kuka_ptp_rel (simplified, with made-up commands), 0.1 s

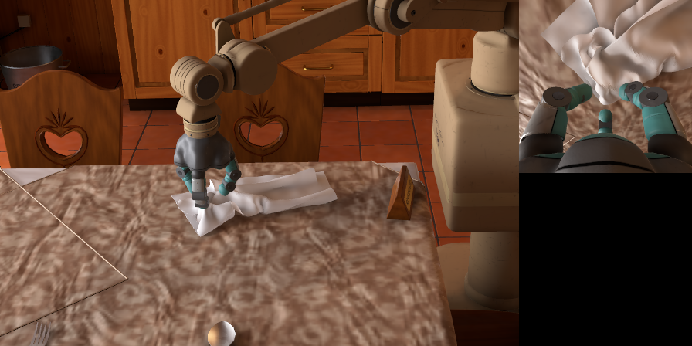R joints -38 77 97 -2 91 -106, 651 479 835, 0 -3 -100, -81 59 -2, 43, tips 0 -31 120, 28 16 120, -28 16 120. Torso joints 12. Camera 424 1849 1603, 8 -88 -47, -100 -7 -5

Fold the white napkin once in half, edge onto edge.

PTP_REL {A1 -0.05, A2 1.87, A3 -0.22, A4 0.10, A5 0.40, A6 -0.34}
GRIP(33.2)
SET_thumb({thumb_x 0.0, thumb_y 1.5, thumb_z 0.0})
SET_index({index_x -3.4, index_y -2.4, index_z 0.2})
SET_middle({middle_x 1.9, middle_y -1.1, middle_z 0.0})
